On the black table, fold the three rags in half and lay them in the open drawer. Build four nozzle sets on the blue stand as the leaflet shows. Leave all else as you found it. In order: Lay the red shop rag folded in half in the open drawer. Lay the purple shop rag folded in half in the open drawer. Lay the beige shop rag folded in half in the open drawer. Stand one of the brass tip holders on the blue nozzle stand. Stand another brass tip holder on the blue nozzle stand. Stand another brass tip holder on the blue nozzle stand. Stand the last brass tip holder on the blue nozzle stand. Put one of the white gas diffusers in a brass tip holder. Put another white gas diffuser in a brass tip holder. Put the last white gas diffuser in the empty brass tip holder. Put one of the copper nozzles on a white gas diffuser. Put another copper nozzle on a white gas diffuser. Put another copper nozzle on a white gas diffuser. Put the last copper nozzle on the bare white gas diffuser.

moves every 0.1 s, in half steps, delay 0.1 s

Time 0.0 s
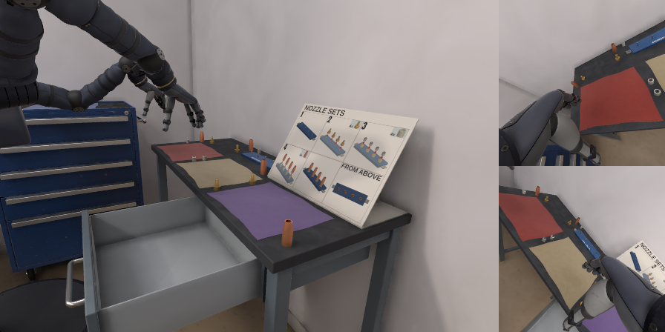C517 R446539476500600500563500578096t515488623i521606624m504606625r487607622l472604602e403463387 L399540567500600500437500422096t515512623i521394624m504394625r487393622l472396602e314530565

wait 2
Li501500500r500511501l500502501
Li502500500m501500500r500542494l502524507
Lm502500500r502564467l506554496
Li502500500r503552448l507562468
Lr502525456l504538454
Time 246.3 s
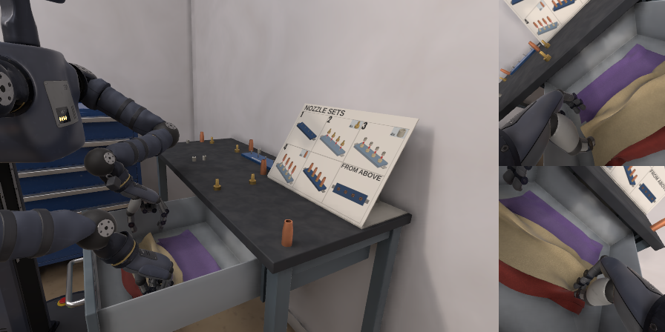C517 R450618380495600498586505550000t514538626i523550626m508551626r490540558l479540552e387538308 L429604431497600498414497450045t515483624i524423626m506423625r490460566l479461559e427551497

R502480501r499501499l500501499 L481498492t500501500i500502500m500501500e509488485
R502480501 L481498492498500501500t500501500i500502500m500501500e507490486
R502480501r500501499 L483498492t500492499i499508499m500507499r500499498l500500499e505492486
R505478503r500502499 L484498494499500502500t500500501i500501500m500500501r500499500l500500501e503492487
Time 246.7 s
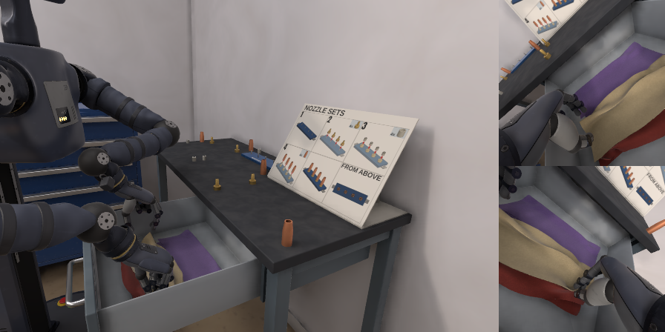C517 R450614380496600497586505550000t514538626i523550626m508551626r490541557l478542551e388536307 L425604430496600497414496450037t515480624i524428625m506427625r490460566l479461559e429549494

R503480503 L484500494t500492499i500503499m500503499r500500499l500500499e503494487
R502480501 L484500494t500502500i500498500m500499500r500500501l500500501e501496487
R502480501 L484500494e501498487
R505480503 L486500493501500502500m500499501r500500501e501498489
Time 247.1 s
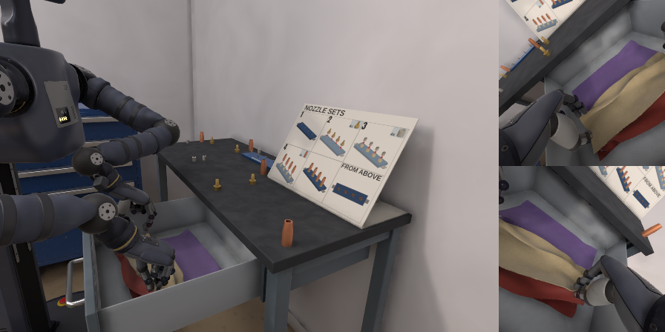C517 R451610381495600497586505550000t514538626i523550626m508551626r490543556l478542551e389534307 L422604428496600497414495450032t515476624i524430625m506428625r490460565l478461559e429548492

R505480505 L488500493e501498489
R505480503 L488500495499500502500e500498492
R505482503 L489502497e498500494
R505484503 L491502496e498500494
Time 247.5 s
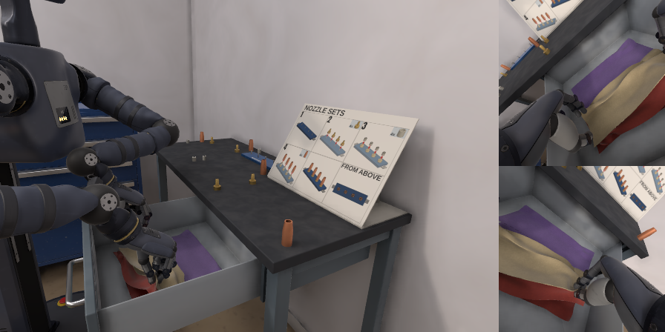C517 R452606381495600497586505550000t514538626i523550626m508551626r490543556l478542551e390532307 L419604427494600497414493450036t515479624i523428625m506428626r490460566l478461560e429548490

R503490503 L493502498
hold
hold
hold
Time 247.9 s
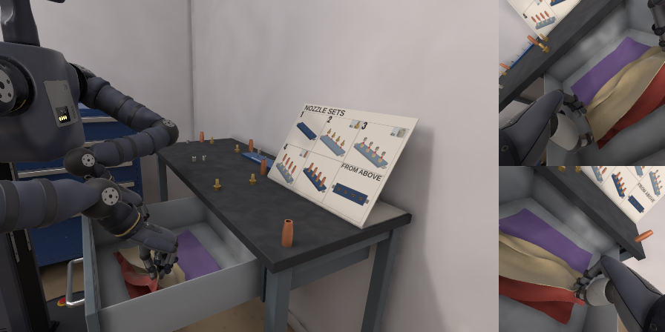C517 R452604382495600498586505550000t514538626i523550626m508551626r490543556l478542551e390532307 L418604427494600497414493450036t515479624i523428625m506428626r490460566l478461560e429548489

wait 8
R500502500
R498506499
R495514497
R493518496
R493518498
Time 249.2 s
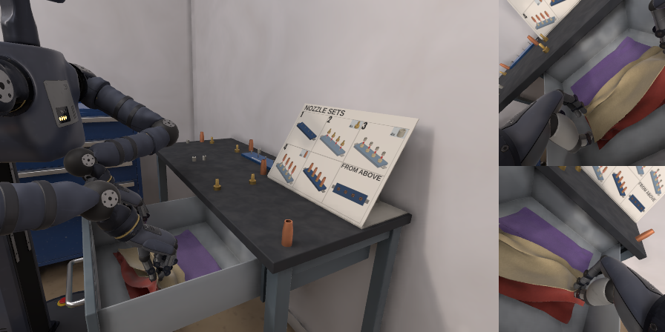C517 R452607381495600498586505550000t514538626i523550626m508551626r490543556l478542551e389532307 L418604427494600497414493450036t515479624i523428625m506428626r490460566l478461560e429548489

R495518497
R495518497
R493518496
R493518498
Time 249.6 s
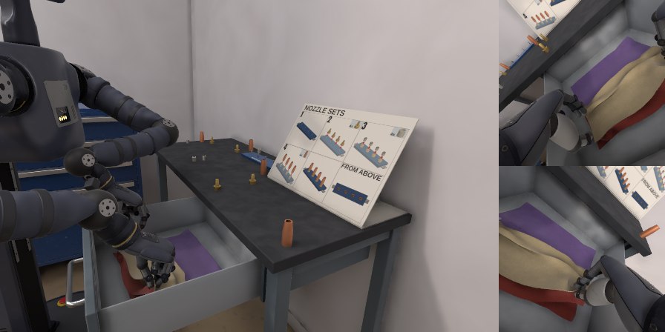C517 R450611380495600498586505550000t514538626i523550626m508551626r490543556l478542551e388534307 L418604427494600497414493450036t515479624i523428625m506428626r490460566l478461560e429548489

R495520497
R495520497
R495518497e502502501
R496514499
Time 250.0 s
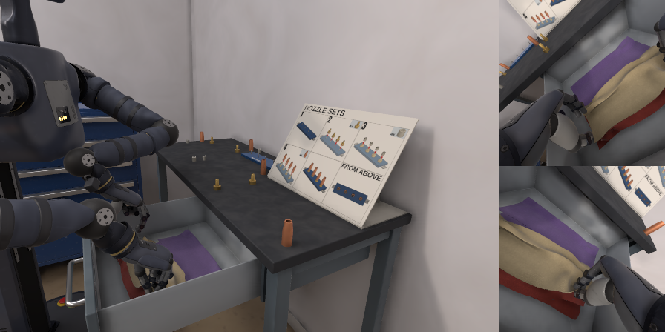C517 R449614380495600498586505550000t514538626i523550626m508551626r490543556l478542551e388535307 L418604427494600497414493450036t515479624i523428625m506428626r490460566l478461560e429548489

R499510498
hold
hold
hold
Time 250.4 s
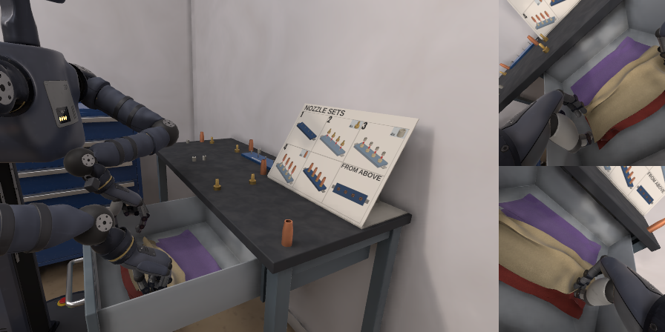C517 R449616380495600498586505550000t514538626i523550626m508551626r490543556l478542551e388535307 L418604427494600497414493450036t515479624i523428625m506428626r490460566l478461560e429548489

Rt503526490
Rt502517493i499495497m498495496r500499502l500499501
Rt501502498i501506500m499505499r500498507l501498506
Rt501493498i501511500m498511499r500498506l501498505
Rt501491499i501515501m499512500
Ri500510500m499509501r500500502l500500502
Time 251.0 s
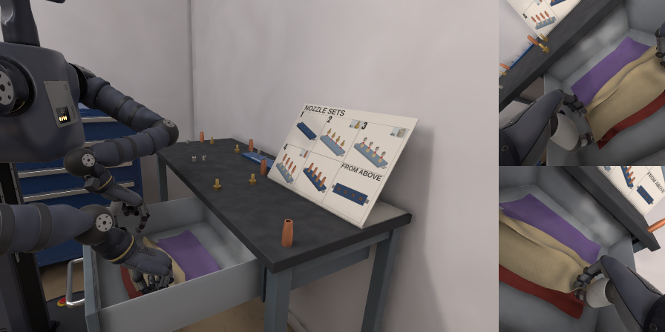C517 R449616380495600497586505550006t515536624i524557625m507558625r490541562l479539556e388535307 L418604427494600497414493450036t515479624i523428625m506428626r490460566l478461560e429548489

Ri500504500m500503501r500500502l500500502
Rt500499500r500500502
Ri500499500m500499500r500500502l500500502
Rr500500502
hold
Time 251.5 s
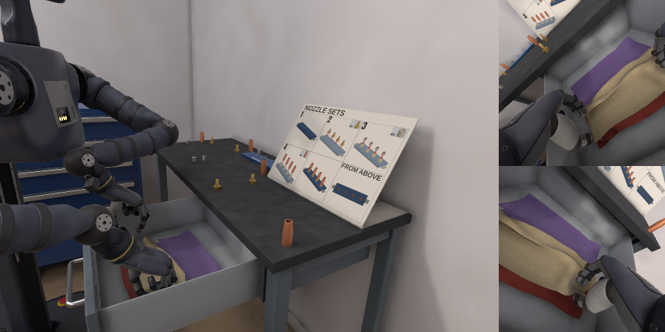C517 R449616380495600497586505550018t515530624i524563626m506564626r490541566l478539559e388535307 L418604427494600497414493450036t515479624i523428625m506428626r490460566l478461560e429548489

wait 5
R500504500t500504501i500494500m500494500
R500508500
R501508502t500504500i500494500m500494500
Rt500506500i500494500m500494500
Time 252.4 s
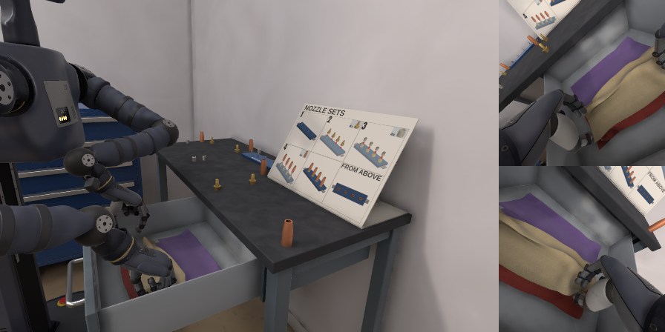C517 R449617380495600498586505550010t515533625i524558626m506558626r490541566l478539559e388536308 L418604427494600497414493450036t515479624i523428625m506428626r490460566l478461560e429548489

Rt500506500i500494500m500494500
R502498501t500505500i500494500m500494500
Rt500506500i500493499m500494500
R502500501t500507499i500494498m500494499
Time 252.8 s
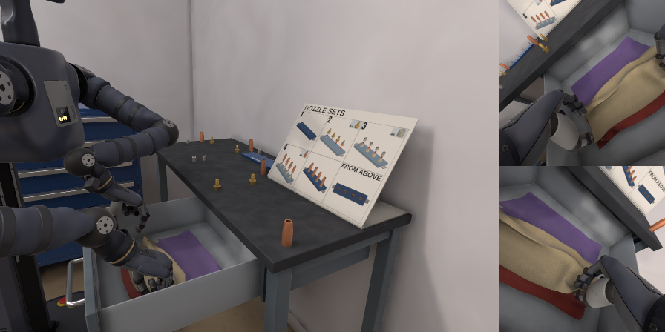C517 R450617380496600497586505550000t515538625i524552626m507552626r490541566l478539559e388537308 L418604427494600497414493450036t515479624i523428625m506428626r490460566l478461560e429548489

Rt500508499
Rt500507498i499496499
Rt501515495i497493498m499492496r500500498l501500499
Rt502522491i496490496m498488493r500500497l501500497
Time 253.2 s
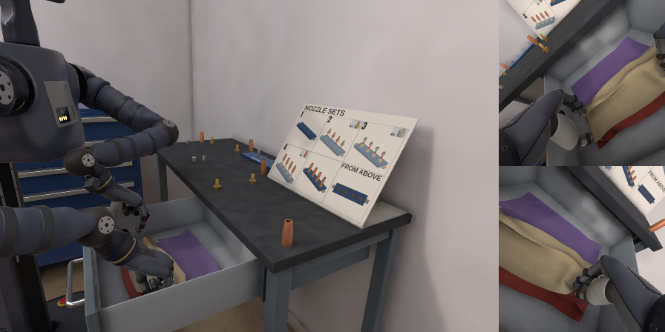C517 R450617380495600497586505550000t515538626i525550625m507551627r490541566l478539559e388537308 L418604427494600497414493450036t515479624i523428625m506428626r490460566l478461560e429548489

Rt502525490i496489496m498487493
Ri496490496r500500497
Rm497487493r500500497l500500498
Rl501500498
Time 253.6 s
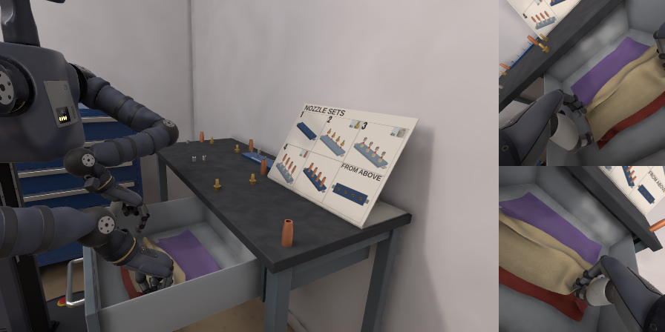C517 R450617380495600497586505550000t515538626i523548625m508550627r490540561l479539556e388537308 L418604427494600497414493450036t515479624i523428625m506428626r490460566l478461560e429548489

Ri497489495r500500497l500501498
R501494502l500501498
R502486501r500501497l500500498
R502480501i495492496l500501498
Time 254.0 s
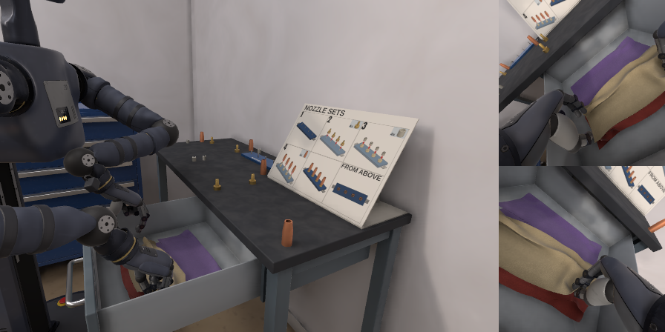C517 R450616380495600498586505550000t515538626i526546624m507551627r490541559l479540553e388536308 L418604427494600497414493450036t515479624i523428625m506428626r490460566l478461560e429548489

R504478501r500501498l500501498
R505478503
R505478503t503525490i496491496r499501499l500501499
R503478503
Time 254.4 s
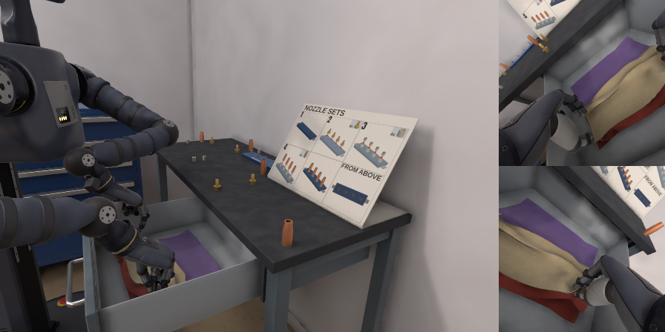C517 R451611381496600498586505550000t514539625i523548625m507551627r490542557l478541551e389534307 L418604427494600497414493450036t515479624i523428625m506428626r490460566l478461560e429548489

R503478503i497490496r499501499
R502484501r500501499
hold
R500498500
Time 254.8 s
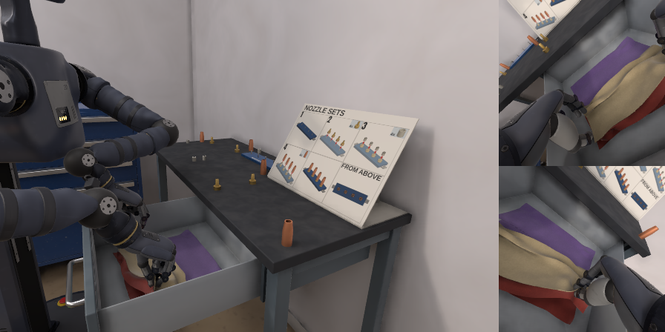C517 R451608381496600497586505550000t515538626i523547625m507550627r490543556l478542551e390533307 L418604427494600497414493450036t515479624i523428625m506428626r490460566l478461560e429548489

hold
hold
R504508501
R510514499
R510518499
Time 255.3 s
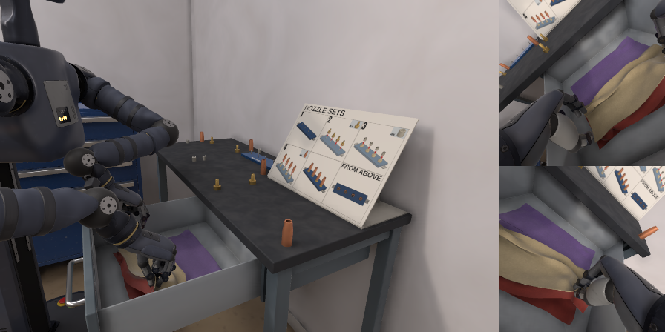C517 R452609381495600497586505550000t515538626i523547625m507550627r490543556l478542551e390534307 L418604427494600497414493450036t515479624i523428625m506428626r490460566l478461560e429548489

R508518498
R506518498
R504518499
R502518499
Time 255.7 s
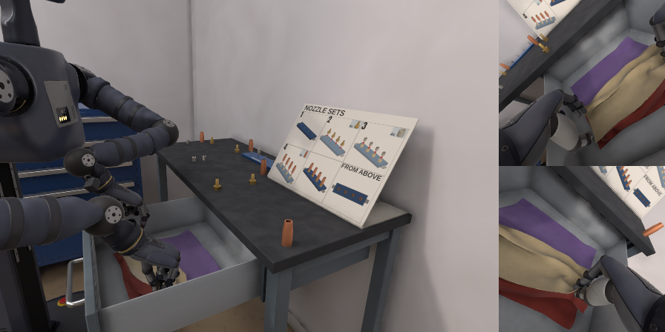C517 R454613381495600498586505550000t515538626i523547625m507550627r490543556l478542551e390537308 L418604427494600497414493450036t515479624i523428625m506428626r490460566l478461560e429548489

R500520500
R500520500
R499518498
R500510500
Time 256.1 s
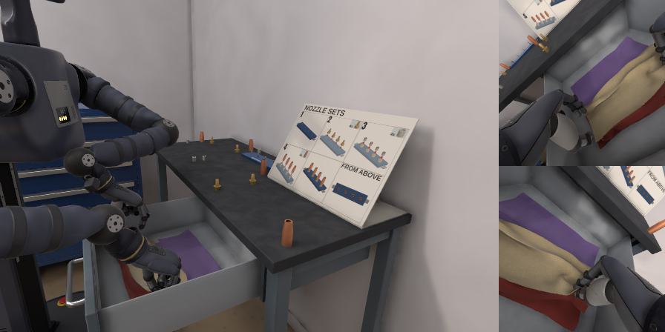C517 R454617380495600497586505550000t515538626i523547625m507550627r490543556l478542551e390539309 L418604427494600497414493450036t515479624i523428625m506428626r490460566l478461560e429548489

R500504500
hold
hold
R502500501t503525490m498488493
R503500503t502516493i499497498m499494495r500499502l500499501
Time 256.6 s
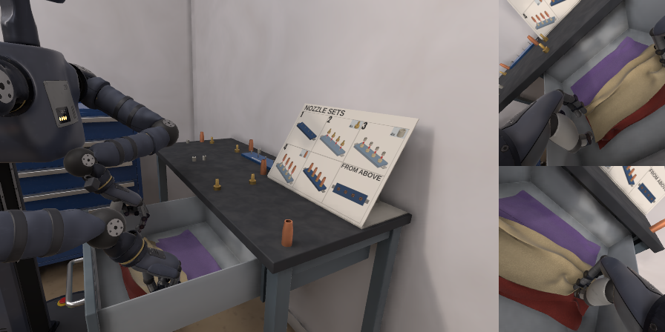C517 R454618380495600497586505550000t514538626i523547625m507550627r490543556l478542551e390540310 L418604427494600497414493450036t515479624i523428625m506428626r490460566l478461560e429548489

R505500503t501502498i501510502m499506498r500498506l501498505
R505500503t501493499i501515501m499513499r500497507l501497506
R505496503t501492500i501517501m499513500r500499507l501498507
R505490503t501491500i500510498
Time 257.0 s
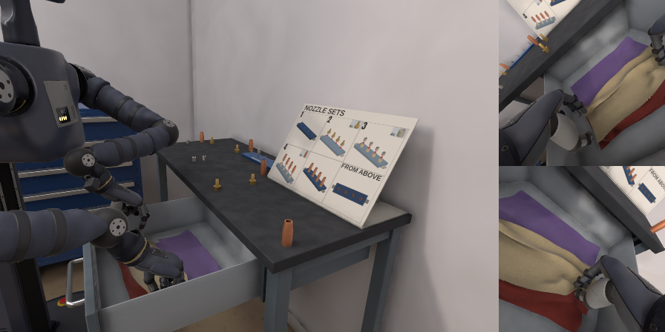C517 R455618381495600497586505550011t515534624i523558626m506561625r490540563l479539557e390541310 L418604427494600497414493450036t515479624i523428625m506428626r490460566l478461560e429548489

R503480503t500496500i500506499m500503500r500500502l500500502
R501472502i500501500r500500502l500500501
R500468500r500500501
R500466500
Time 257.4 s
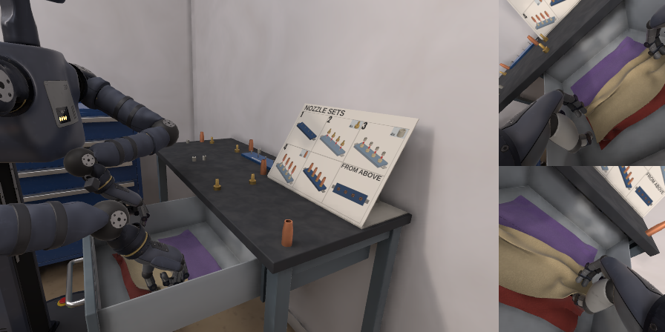C517 R455613381496600497586505550019t515530624i523564625m506564625r490540566l479539560e391538309 L418604427494600497414493450036t515479624i523428625m506428626r490460566l478461560e429548489

R500478500
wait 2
R500500500
hold
R501488502
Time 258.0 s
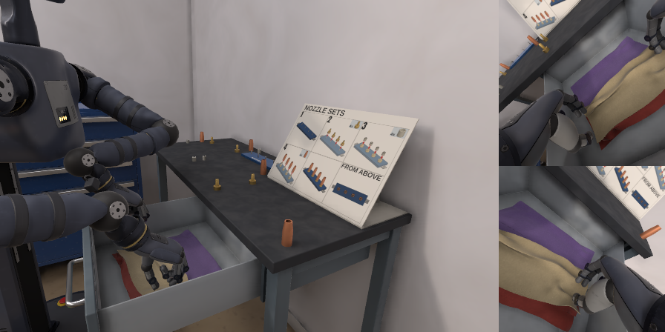C517 R455610381495600498586505550019t515530624i523563625m506564625r490540566l479539560e391536308 L418604427494600497414493450036t515479624i523428625m506428626r490460566l478461560e429548489

R499472504
R499460504
R499460504
R499472502
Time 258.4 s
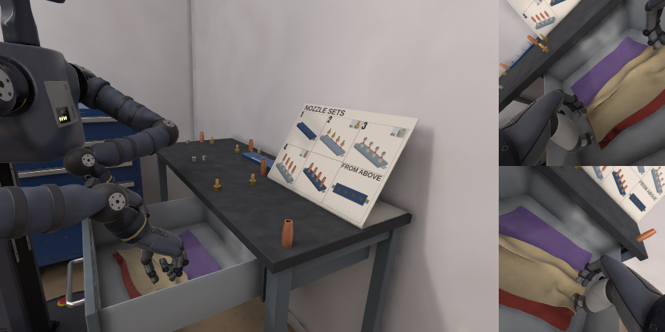C517 R455603382496600497586505550019t515530624i523563625m506564625r490540566l479539560e391533307 L418604427494600497414493450036t515479624i523428625m506428626r490460566l478461560e429548489

R500488500
hold
hold
R502482501t500498500i500503500m500503500 L502482501t500496501i500504501m500506500e511478495
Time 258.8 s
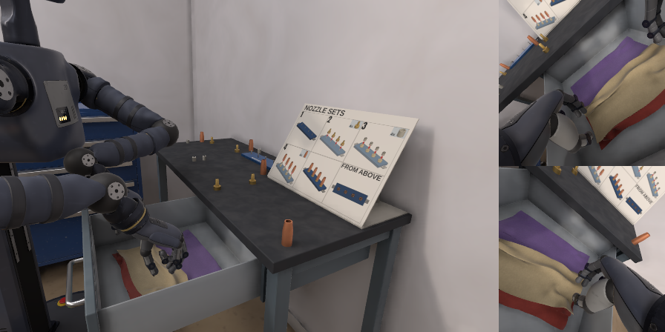C517 R455601382495600497586505550019t515530624i523563625m506564625r490540566l479539560e392532307 L418604427494600497414493450036t515479624i523428625m506428626r490460566l478461560e429548489

R506464500 L505460503e523454494
R509444504t500498500 L511440510t500495500i500505500e529434499
R513434509 L517428518501500498500m500502499e529424507
R515434517 L522430527t500491498i500505499m500504499r500500498l501500499e525424518
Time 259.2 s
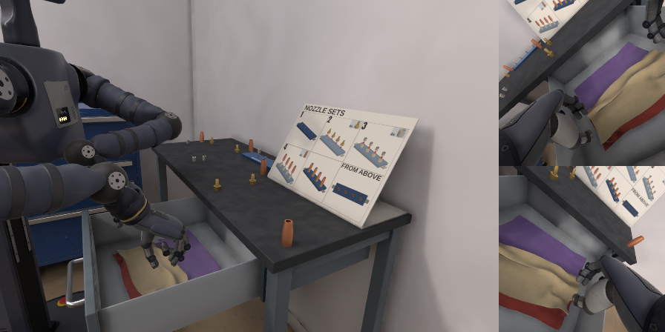C517 R457593383496600498586505550023t515528624i523566625m506567625r490540566l479539560e393528306 L420595428494600497414494450026t515475625i523433626m506433626r490460566l478461560e434535489

R519442524 L526438535501500498500t500499500i500501500m500501500r500501500l501500500e519438532
R524448537501500498500 L533446549m500499500r500500501e512448555
R530454552 L539450564503500497500r500500501e509438568
R534458568501500498500 L545456579i500499500m500499500e506402577
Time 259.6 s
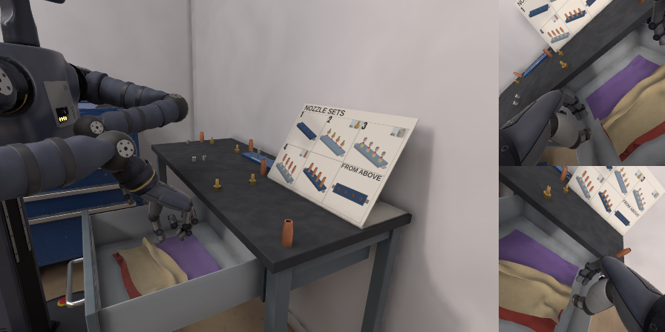C517 R461581389497600498587504550024t515527624i523566625m506567625r490540566l479539560e400535311 L426582437496600497414496450022t515472624i523435625m506434625r490460566l479461560e438522500

R537462579503500497500e575564565 L547460587503500497500e496396588
R536468584503500495500 L547464593e480422598
R535472586 L545468594501500498500e469430603
R529480589 L539472593501500496500e461432597
